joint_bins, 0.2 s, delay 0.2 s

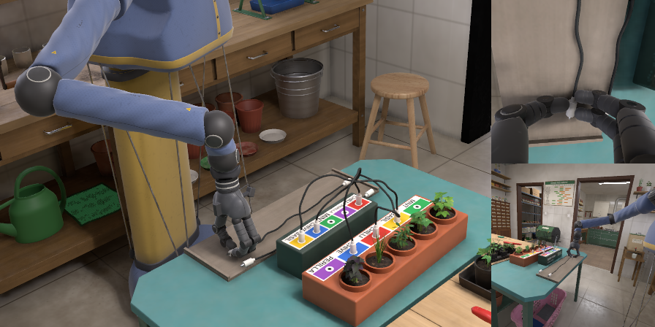R joints 39 72 -57 104 -72 -25 131, 616 -585 793, 11 -8 -99, 95 -28 13, 7, tips 0 -17 159, 15 11 161, -15 13 160. Torso joints 792. Base. Camera 1500 -1843 1878, -49 73 -47, 85 52 -7

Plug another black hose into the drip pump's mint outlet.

128 127 128 127 129 128 127 0 128 128 128 128 128 128 128 128 128 128 128 128 128
